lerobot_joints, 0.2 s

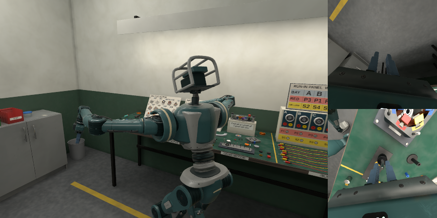R joints 114 68 -121 117 -86 78 -29, 394 -312 80, 1 0 -100, 96 -27 1, 19. L joints 97 70 -94 72 -103 87 -105, 495 578 129, 10 24 -96, -96 29 -3, 22. Torso joints 329. Base. Camera -711 696 611, 81 -53 -23, -54 -84 2
{"right_j1.pos": 114.0, "right_j2.pos": 68.3, "right_j3.pos": -121.2, "right_j4.pos": 117.1, "right_j5.pos": -86.4, "right_j6.pos": 77.8, "right_j7.pos": -28.5, "right_grip.pos": 17, "left_j1.pos": 96.6, "left_j2.pos": 70.3, "left_j3.pos": -94.5, "left_j4.pos": 71.6, "left_j5.pos": -102.6, "left_j6.pos": 86.6, "left_j7.pos": -105.3, "left_grip.pos": 20, "t1.pos": 329.2, "forward.pos": 0.0, "left.pos": 0.0, "turn_left.pos": 0.0}

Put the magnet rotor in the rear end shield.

{"right_j1.pos": 113.5, "right_j2.pos": 68.3, "right_j3.pos": -121.4, "right_j4.pos": 117.1, "right_j5.pos": -86.9, "right_j6.pos": 77.2, "right_j7.pos": -28.5, "right_grip.pos": 17, "left_j1.pos": 96.6, "left_j2.pos": 70.2, "left_j3.pos": -94.5, "left_j4.pos": 71.5, "left_j5.pos": -102.6, "left_j6.pos": 86.6, "left_j7.pos": -105.3, "left_grip.pos": 20, "t1.pos": 329.2, "forward.pos": -0.1, "left.pos": 0.1, "turn_left.pos": 0.0}
